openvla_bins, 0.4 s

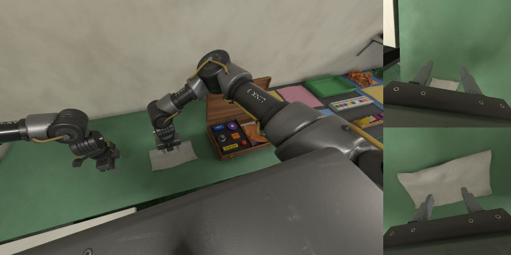R -110 120 687, 0 56 83, 96 -23 16, 62. L -345 170 598, 0 57 82, -28 -79 54, 62. Base. Camera 710, 0 -56 -83

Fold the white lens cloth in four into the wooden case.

128 141 147 128 128 128 98 128 128 128 128 128 128 143 128 128 128
